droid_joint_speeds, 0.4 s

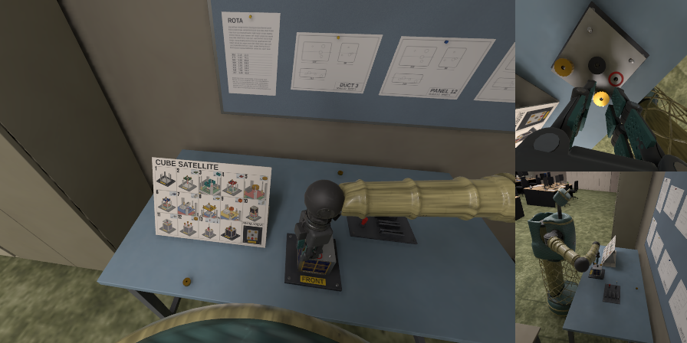R joints 93 36 77 135 84 80 159, 472 -23 141, 0 0 -100, -86 -51 0, 28. Torso joints 715. Base. Camera 129 24 749, 70 22 -68, 30 -95 0

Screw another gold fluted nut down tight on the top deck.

[0.00, -0.34, 0.05, -0.04, 0.05, 0.01, -0.58, 0.57, -0.001, 0.000, 0.000, 0.000]
